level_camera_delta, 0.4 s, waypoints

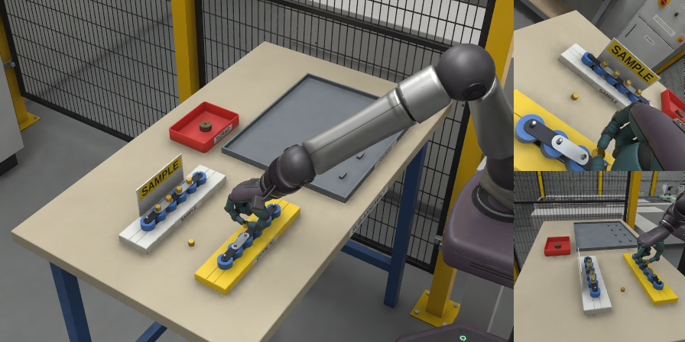R -21 1062 1123, 0 100 0, -83 0 55, 3, tips 18 34 106, 18 58 108, 7 45 64, -10 42 58, -21 41 52. Camera 1125, 0 63 78, 100 0 0

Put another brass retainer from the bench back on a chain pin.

R497505492500500500497t500503498i501497498m500500501r500500500l501499501
